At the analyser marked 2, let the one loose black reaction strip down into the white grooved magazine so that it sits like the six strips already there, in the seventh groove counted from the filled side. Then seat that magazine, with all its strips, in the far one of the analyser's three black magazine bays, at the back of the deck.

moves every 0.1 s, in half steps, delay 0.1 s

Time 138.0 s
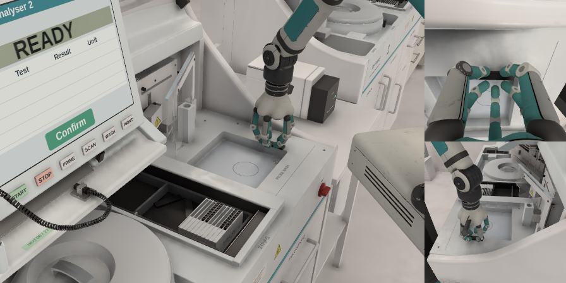C531 R549685559501600500511500401036t500469646i529491646m514519646r486518647l477492646e586543507

Rm504506500
Ri501500500
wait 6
R503496499
R503486499
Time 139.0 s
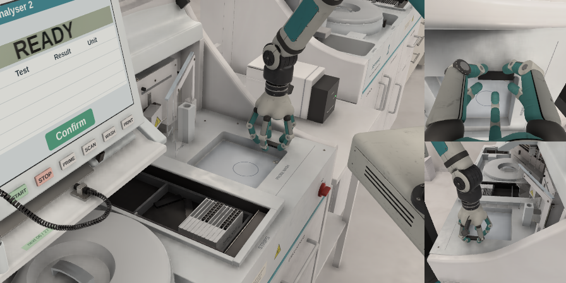C531 R549685559501600500511500401054t500465647i533489647m520528646r480528647l466489647e586543507

R501476496
R497472490499504502500
R493476485499510502500
R493484489500530500500
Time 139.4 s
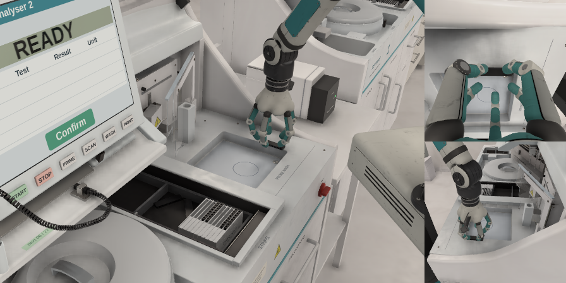C531 R548681558500600500509500400054t500465647i533489647m520528646r480528647l466489647e587540505

R496492494500552500500
R497496497502564501500
R499496497502564501500
R499496497499548502500
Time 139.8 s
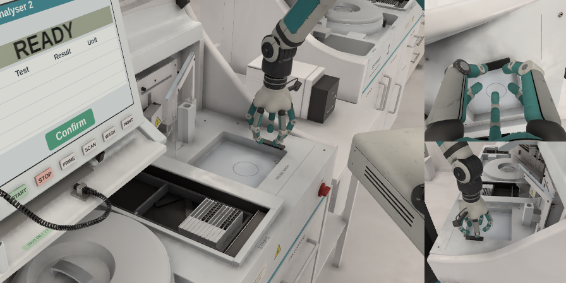C531 R547679557500600500475500403054t500465647i533489647m520528646r480528647l466489647e586539503

R498496499499532502500
R500498500500516500500
hold
hold
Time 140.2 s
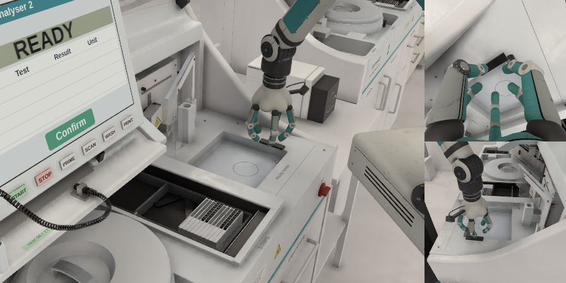C531 R546679557500600500450500414054t500465647i533489647m520528646r480528647l466489647e586539503

hold
R508502503510500495500
R513508507519500488500
R514510509524500485500
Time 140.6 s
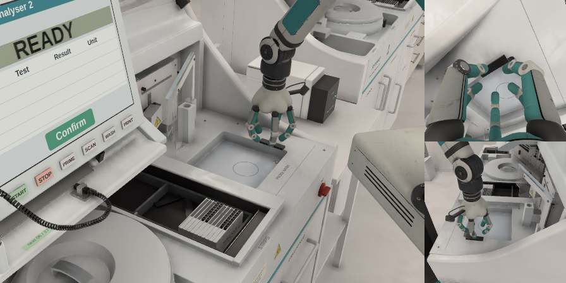C531 R547680558503600505450506414054t500465647i533489647m520528646r480528647l466489647e586539503

R516510510527500484500
R516512510527500484500
R514512509529500485500
R508508503529500483500
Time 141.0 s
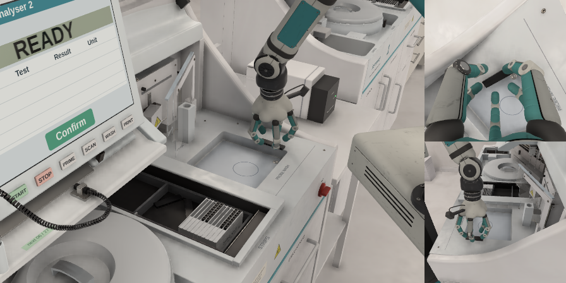C531 R550683561514596525452528417054t500465647i533489647m520528646r480528647l466489647e582540501

R501504496529500483500
R500504494529500485500
R500506494529500485500
R498504493529500485500
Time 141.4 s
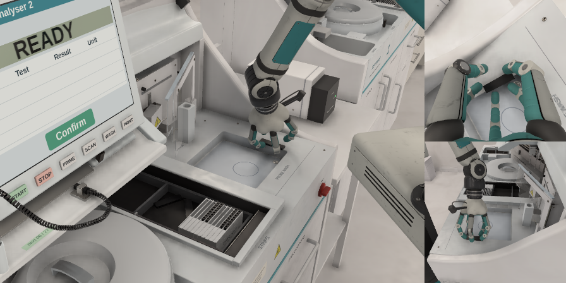C531 R551684561525586544457551426054t500465647i533489647m520528646r480528647l466489647e575543497

R498504493527500484500
R500504494522500487500
R499506496519500490500
R501508498
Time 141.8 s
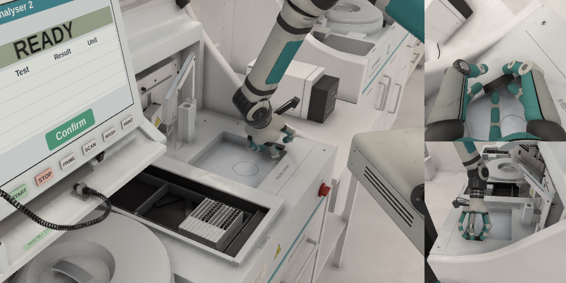C531 R550685561534573559463568437054t500465647i533489647m520528646r480528647l466489647e568549494

R503508499
R504504499
hold
hold
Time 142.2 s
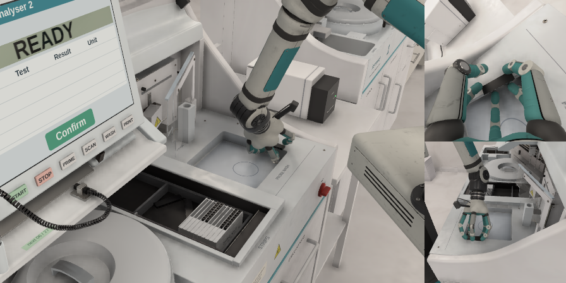C531 R550687561535571561464570439054t500465647i533489647m520528646r480528647l466489647e565552494

Rt500502500i498500500m500499500r501498500l502501500
Rt500506500i495501500m498496500r503496500l505502500
Rr503496500
Rt500506500i495502500m497496500r503496500l505502500
Rt500505500i495502500m497496500r503496500l505502500
Rt500505500i495502500r503496500l505502500
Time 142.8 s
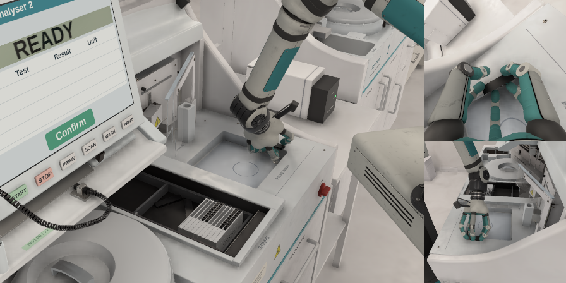C531 R550687561535571561464570439043t500472647i528491647m518524646r483524647l472491647e565552494

Rt500505500i495502500m497496500r503496500l505502500
Rt500505500i495502500m497496500r500499500l505502500
Rt500505500i495502500m497496500r500500499l505501500
Rt500506500i495502500m500501500l506502500
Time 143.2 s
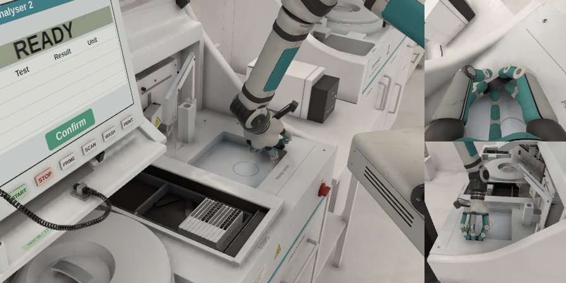C531 R550687560535571561464570438034t500478647i523493647m515521647r484522647l477493647e565551494

Rt500505500i494502500l506502500
Rt500506500i494502500l506502500
R503500499t500506499i494502499l506502499
Rt500506500i494502499m500499500l506503499
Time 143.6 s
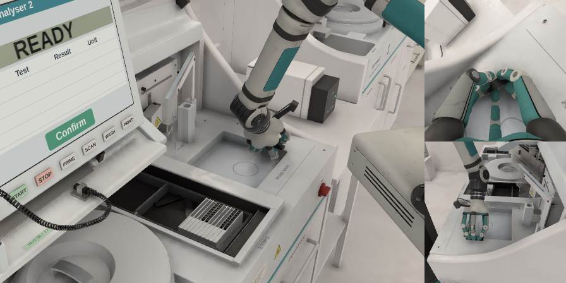C531 R550687561535571561464570439031t500485647i517494647m515523647r484522647l483494648e565551494

Rt500505500i494503499l506503499
Rt500505500i495503500l505503500
Rt500506499i494503499l506503499
Rt500506499i493503499l507503499
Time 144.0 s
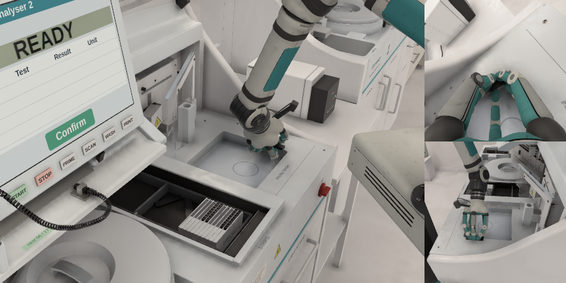C531 R550687561535571561464571439027t500490647i513495648m516523647r484523647l487495648e565551494

Ri492504500l509504500
R503502499500500500500t500505499i491504500l509504500
Rt500505497i492504495m497495498r502496498l508504495
Rt500508496i490504493m496493498r504494498l510504493
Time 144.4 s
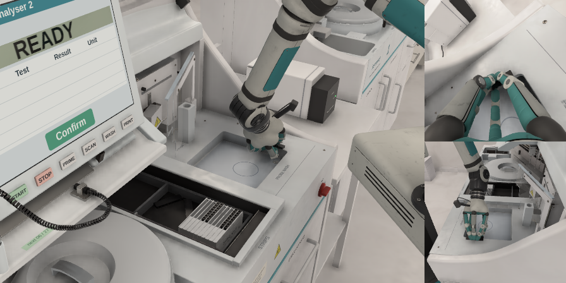C531 R550686561535571562464571439026t500491649i511496651m516522647r484522646l489496651e565551494

Rl509504492
Rm496494498
Ri491504494
Rl509504495
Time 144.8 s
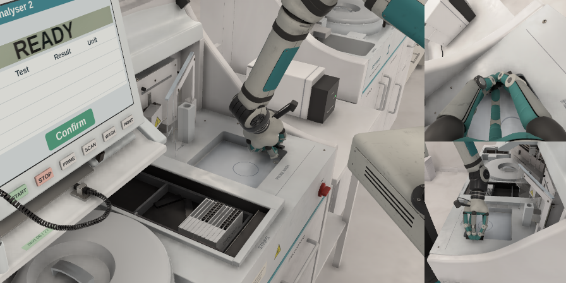C531 R550686560535571561464571439021t500493648i511496649m514521647r487520646l489496649e565551494

Rt500505497
Ri492504495l508504495
hold
Rt500505497
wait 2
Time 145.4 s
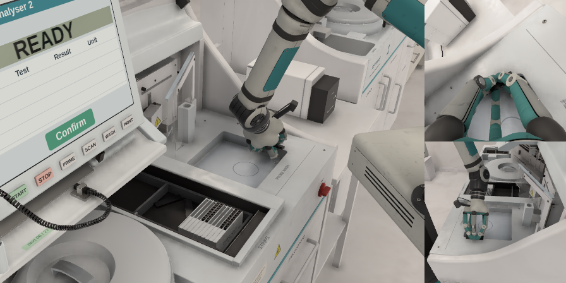C531 R550686560535571561464571439021t500494647i511497648m514521647r487520646l489497648e565551494

Ri493504496l507504496
hold
Rt500504497
hold
Ri494504496
Rl506504496
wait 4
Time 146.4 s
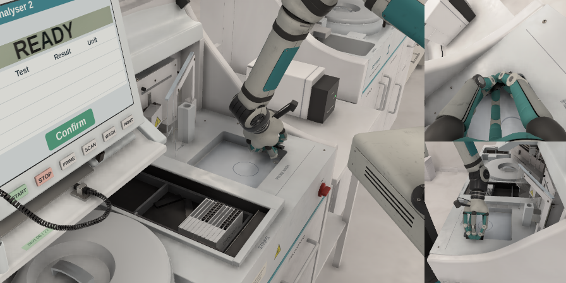C531 R550686560535571561464571439021t500493646i512497648m514521647r487520646l488497648e565551494

hold
Ri495504497l505504497
hold
hold
Rt500503498
hold
hold
Rl505505497
Ri496504497l504505497
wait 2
Rt500503498
R504502499
R504496499i496505497
R503486497t500503498
R502482494494500504500
R498482493487500508500
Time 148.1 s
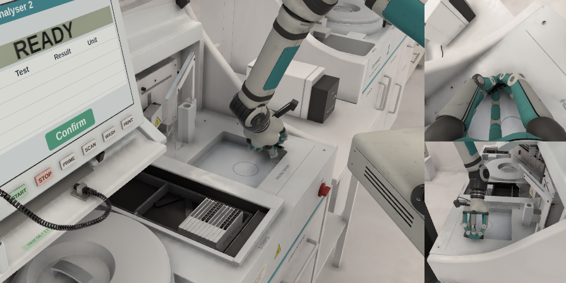C531 R550685560535571561464570439018t500495645i512500647m512520646r487519646l488500647e566550493

R498486489476500515500
R495490485465500520500
R495492485460500522500
R493492485460500524500
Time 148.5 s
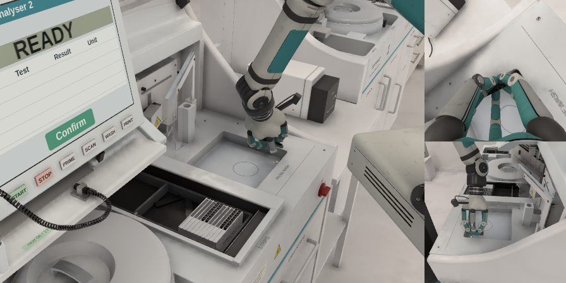C531 R548683558528584547458555428018t500495645i512500647m512519646r487519646l488500647e572543494

R492492487462500524500
R491494488464500523500
R485498484468500518500
R473502475473500516500
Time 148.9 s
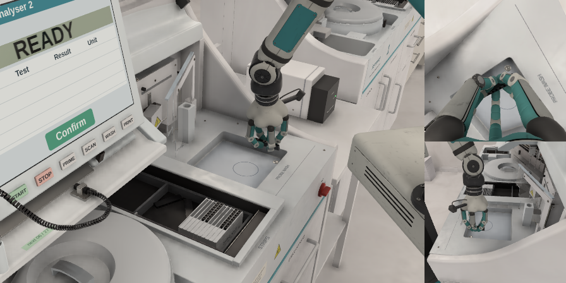C531 R546682554512597521451524416018t500495645i512500647m512519646r487519646l488500647e580538498

R461508467478500513500
R452512462484500509500
R453512464489500507500
R461510471492500506500
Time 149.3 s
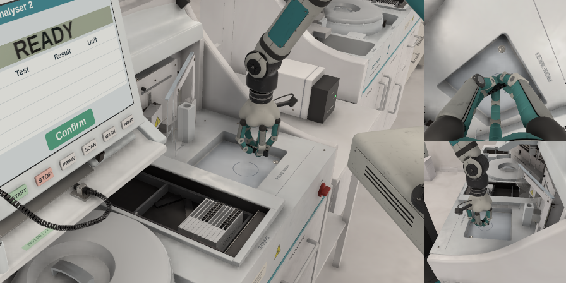C531 R537684547503600505450506414018t500495645i512500647m512519646r487519646l488500647e578541499

R477508481494500504500
R493502491497500503500
hold
hold
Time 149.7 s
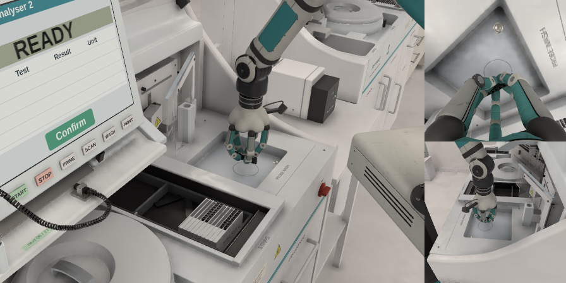C531 R531686543500600500450500414018t500495645i512500647m512519646r487519646l488500647e576543498

hold
Ri497502498
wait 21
R503510499501500498500
R503524499503500497500
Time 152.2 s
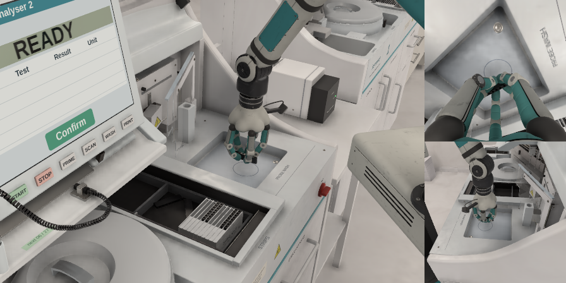C531 R531686543500600500450500414018t500495645i512500647m512519646r487519646l488500647e576543498

R501528498
R501522498504498499500
R503516499
R503512497
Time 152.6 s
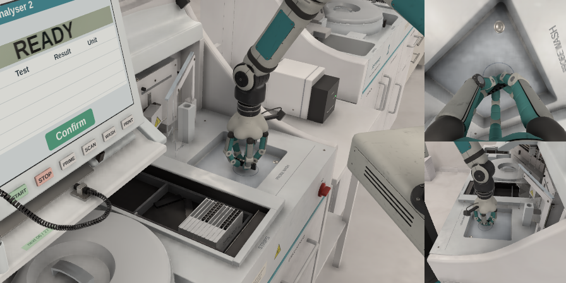C531 R530692543501600503450503413018t500495645i512500647m512519646r487519646l488500647e573547499

R503504499
hold
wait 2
R503498499
Rt500500499i498502498l502502498
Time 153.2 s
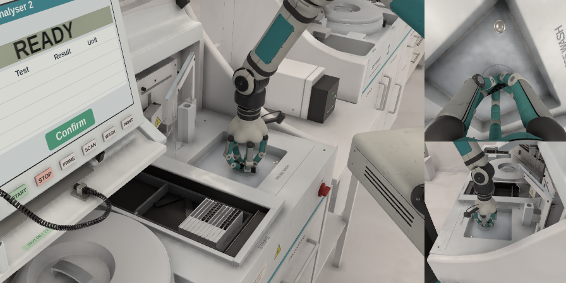C531 R531694543501600503451503413018t500495645i512500647m512519646r487519646l488500647e573548500

Rt500493500i504500500m499497499r501497500l496500499
Rt500485501i511498501m500497500r501497501l489497500
Rt500484501i513497501l487497501
Ri510496501r501497501l490496501
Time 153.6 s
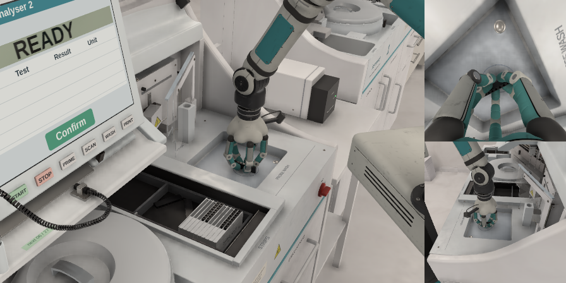C531 R531694543501600503451503413023t500485645i517498647m512518646r488518646l483498647e573548500

Rt500496501i505497500m499497500l495497500
Ri501497499r501498500l500497499
Ri498499499m499499500l502499499
Rt500501500i497500500l502500500
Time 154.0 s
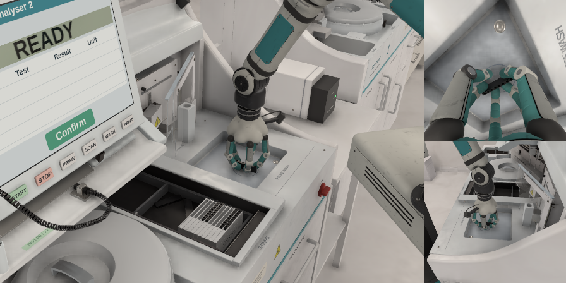C531 R531694543501600503451503413025t500478646i524494647m512516647r489516647l477494647e573548500

Rl502501500
Rt500501500r499500500l502501500
Ri498500500
Rt500496501i503499500m503504500r496505500l497499500
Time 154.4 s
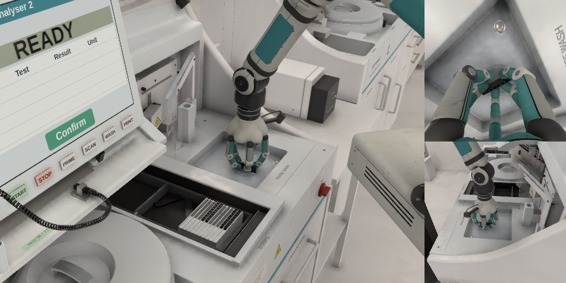C531 R531694543501600503451503413024t500479646i521494647m511516647r489516647l479494647e573548500

Rr496506499
Rt500496500m503504500
Rt500499500i501499499r499502500l499499500
hold
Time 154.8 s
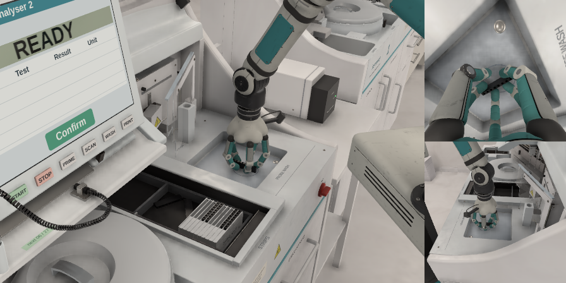C531 R531694543501600503451503413034t500475647i524493647m514520647r485521646l476493647e573548500

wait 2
Rr500499500
R503490499
R503478499
R501472498500506500500
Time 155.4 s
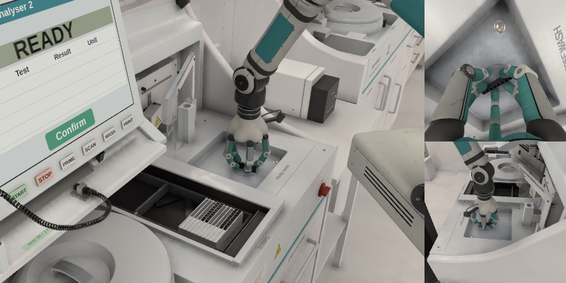C531 R531693543501600503451503413034t500475647i524493646m515520647r485520647l476493647e573547499

R500476500500514500500
R497482503500528500500
R492484506499546502500
R487484506497562503500
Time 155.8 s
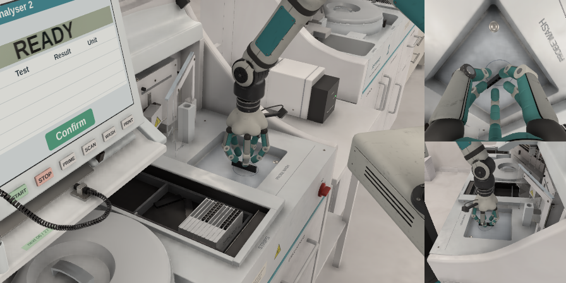C531 R530688543502600503437503423034t500475647i524492646m515520647r485520647l476493647e574545498

R487484508497574503500
R487484508499576502500
R490486505499566502500
R492488506499550502500
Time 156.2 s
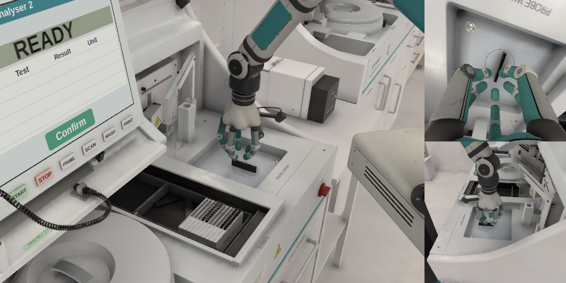C531 R526685545501600501406501467034t500475647i524492646m515520647r485520647l476493647e574545498

R494490504499534502500
R497494501499520502500
hold
hold
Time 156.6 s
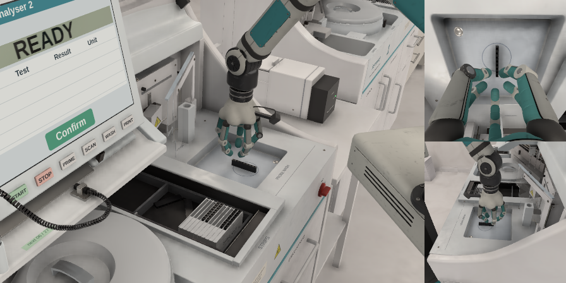C531 R525684546500600500401500490034t500475647i524492646m515520647r485520647l476493647e574545498

R501512496
R500524494
R499528496501498498500
R499526496
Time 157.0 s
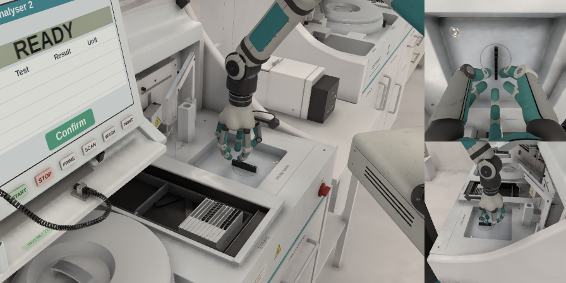C531 R524687545500600500401500489034t500475647i524492646m515520647r485520647l476493647e573547499

R501522496
R503518499
R503510499
hold
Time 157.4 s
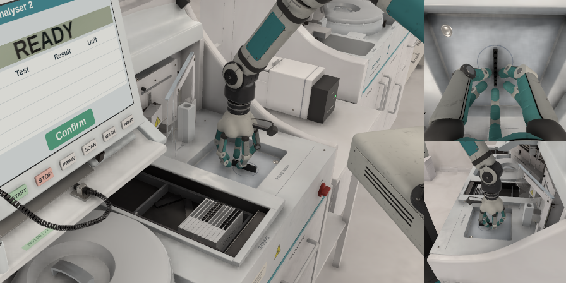C531 R524692545501600500401501489034t500475647i524492646m515520647r485520647l476493647e571551500

hold
Rt500502500i499500500m499499500r501499500l502500500
Rt500506500i496501500m497496500r503496500l505501500
hold
Rt500506500i496501500m497496500r503496500l505502500
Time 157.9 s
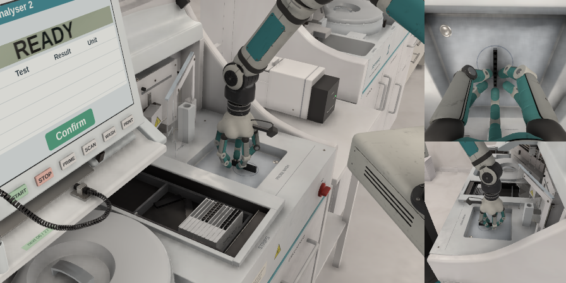C531 R524693545501600500401501489028t500479647i522493646m513518647r486518647l479493647e571551500

Rt500506500i496501500m497496500r503496500l506502500
Rt500506500i496501500m497496500r503496500l505502500
Rt500506500i496502501m497495500r503496500l506502500
Rt500500499i501500500m497495500r504496500l506502500
